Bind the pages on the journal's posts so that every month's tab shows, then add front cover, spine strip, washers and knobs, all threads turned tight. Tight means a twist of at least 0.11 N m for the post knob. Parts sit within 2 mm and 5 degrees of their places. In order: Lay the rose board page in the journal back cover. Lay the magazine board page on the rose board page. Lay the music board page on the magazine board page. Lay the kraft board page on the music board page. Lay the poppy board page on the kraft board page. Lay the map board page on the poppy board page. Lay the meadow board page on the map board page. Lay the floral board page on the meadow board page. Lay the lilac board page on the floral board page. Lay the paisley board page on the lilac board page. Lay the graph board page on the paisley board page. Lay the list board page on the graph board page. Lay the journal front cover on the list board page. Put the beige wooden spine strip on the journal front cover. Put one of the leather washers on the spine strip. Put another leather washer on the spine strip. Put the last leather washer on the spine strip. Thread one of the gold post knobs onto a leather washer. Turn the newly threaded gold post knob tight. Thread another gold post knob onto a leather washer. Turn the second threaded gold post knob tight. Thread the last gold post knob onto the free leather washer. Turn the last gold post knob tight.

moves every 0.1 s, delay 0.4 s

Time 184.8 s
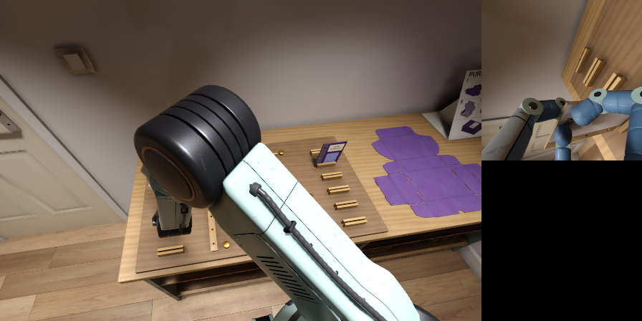C552 R443651359471537588484589457022t500517628i516511605m484511606e491547290 E491552

R500498498
R500498498
R500500498
R500503499
R500505500
R500505501
R500500500
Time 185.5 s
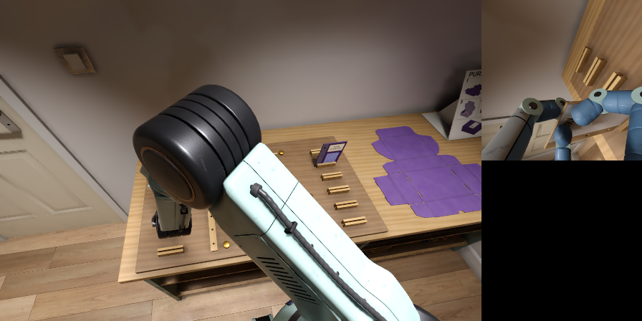C552 R443651358471537588484589457022t500517628i516511605m484511606e491547289 E491552

hold
hold
hold
hold
hold
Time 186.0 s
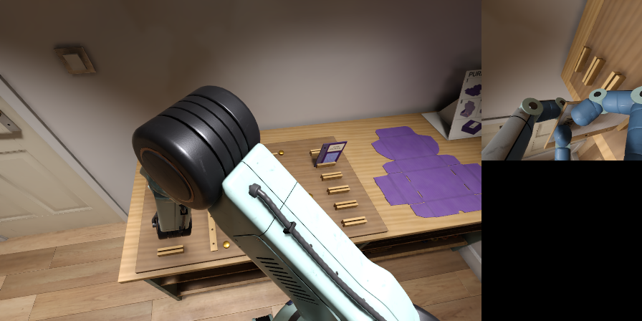C552 R443651358471537588484589457022t500517628i516511605m484511606e491547289 E491552

R500499501
R500498503
R500498504
R500500503
R500503501
R500505499
R500500500
hold
